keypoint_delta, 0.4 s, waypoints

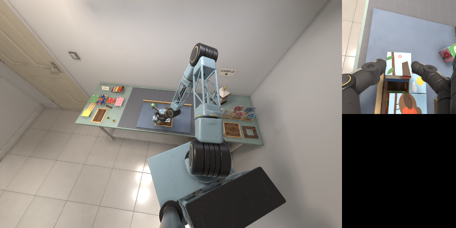R -146 1029 616, -61 75 24, 11 -22 97, 39, tips 0 -33 176, 30 103 173, 0 30 178, -30 95 176. Base. Head -22 57. Camera 1152, 0 84 54, 100 0 0

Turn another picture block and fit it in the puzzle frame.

R547542484463454531461450499t500512497i500505496m500482495r500500500 B500500500
